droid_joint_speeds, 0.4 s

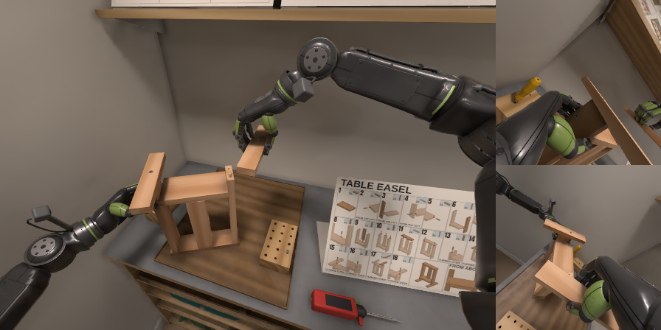R joints 113 45 -95 93 119 -63 -16, 499 -120 377, -1 5 -100, 45 89 4, 34, tips 15 17 124, 21 65 125, 4 65 125, -13 65 122, -27 60 109. L joints 21 46 -26 99 128 -29 13, 514 138 252, -1 -100 0, -100 1 -2, 53, tips 15 -14 124, 21 -82 126, 4 -82 125, -12 -82 121, -27 -77 109. Torso joints 457. Base. Head -13 38. Camera 107 -19 639, 77 -17 -61, -22 -98 0

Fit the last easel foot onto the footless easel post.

[-0.16, -0.35, 0.13, -0.27, 0.28, -0.17, -0.65, 0.81, 0.000, 0.000, 0.000, 0.000, 0.000, 0.000, 0.000, 0.000, 0.000, 0.000, 0.000, 0.000, 0.000, 0.000, 0.000, 0.00, 0.00, 0.00, 0.00, 0.00, 0.00, 0.00, 0.60, 0.003, 0.000, -0.001, 0.000, 0.000, 0.000, 0.000, 0.000, 0.000, -0.004, 0.000, 0.000, 0.000, 0.000, 0.000, -0.001, 0.000, 0.000, 0.000, 0.00, 0.00]
